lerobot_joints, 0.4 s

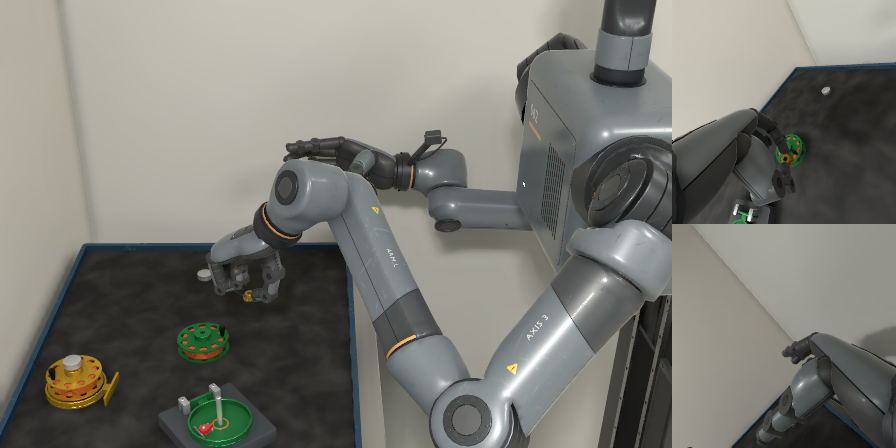R joints -47 6 -11 141 -34 0 112, 422 -245 166, 81 58 -6, 58 -79 21, 96, tips 17 -13 122, 29 106 123, 6 107 125, -18 107 121. L joints 36 28 -43 120 26 -89 39, 530 4 93, 0 0 -100, -91 42 0, 5, tips 17 -29 108, 25 -57 110, 6 -45 64, -14 -43 57. Torso joints 740. Base. Camera 471 1053 783, -6 -87 -48, -100 6 0
{"right_j1.pos": -47.4, "right_j2.pos": 5.6, "right_j3.pos": -11.4, "right_j4.pos": 140.8, "right_j5.pos": -33.5, "right_j6.pos": -0.3, "right_j7.pos": 112.5, "right_grip.pos": 100, "right_thumb_x.pos": 16.8, "right_thumb_y.pos": -12.7, "right_thumb_z.pos": 121.9, "right_index_x.pos": 29.1, "right_index_y.pos": 106.0, "right_index_z.pos": 123.5, "right_middle_x.pos": 5.6, "right_middle_y.pos": 107.0, "right_middle_z.pos": 124.6, "right_ring_x.pos": -18.0, "right_ring_y.pos": 106.8, "right_ring_z.pos": 121.1, "left_j1.pos": 35.7, "left_j2.pos": 28.1, "left_j3.pos": -42.6, "left_j4.pos": 119.9, "left_j5.pos": 26.2, "left_j6.pos": -89.2, "left_j7.pos": 39.5, "left_grip.pos": 5, "left_thumb_x.pos": 16.7, "left_thumb_y.pos": -29.3, "left_thumb_z.pos": 108.2, "left_index_x.pos": 24.8, "left_index_y.pos": -56.7, "left_index_z.pos": 110.0, "left_middle_x.pos": 5.6, "left_middle_y.pos": -45.2, "left_middle_z.pos": 64.4, "left_ring_x.pos": -13.6, "left_ring_y.pos": -43.1, "left_ring_z.pos": 56.8, "t1.pos": 740.3, "forward.pos": 0.0, "left.pos": 0.0, "turn_left.pos": 0.0}

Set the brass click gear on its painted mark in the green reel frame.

{"right_j1.pos": -47.4, "right_j2.pos": 5.6, "right_j3.pos": -11.4, "right_j4.pos": 140.8, "right_j5.pos": -33.5, "right_j6.pos": -0.3, "right_j7.pos": 112.5, "right_grip.pos": 100, "right_thumb_x.pos": 16.8, "right_thumb_y.pos": -12.7, "right_thumb_z.pos": 121.9, "right_index_x.pos": 29.1, "right_index_y.pos": 105.9, "right_index_z.pos": 123.5, "right_middle_x.pos": 5.6, "right_middle_y.pos": 107.0, "right_middle_z.pos": 124.6, "right_ring_x.pos": -18.0, "right_ring_y.pos": 106.8, "right_ring_z.pos": 121.1, "left_j1.pos": 27.9, "left_j2.pos": 34.8, "left_j3.pos": -34.1, "left_j4.pos": 123.2, "left_j5.pos": 21.9, "left_j6.pos": -92.5, "left_j7.pos": 46.2, "left_grip.pos": 0, "left_thumb_x.pos": 18.7, "left_thumb_y.pos": -42.3, "left_thumb_z.pos": 102.2, "left_index_x.pos": 23.8, "left_index_y.pos": -44.8, "left_index_z.pos": 102.1, "left_middle_x.pos": 5.6, "left_middle_y.pos": -45.0, "left_middle_z.pos": 65.0, "left_ring_x.pos": -13.4, "left_ring_y.pos": -43.1, "left_ring_z.pos": 56.7, "t1.pos": 740.3, "forward.pos": -0.1, "left.pos": 0.0, "turn_left.pos": 0.0}
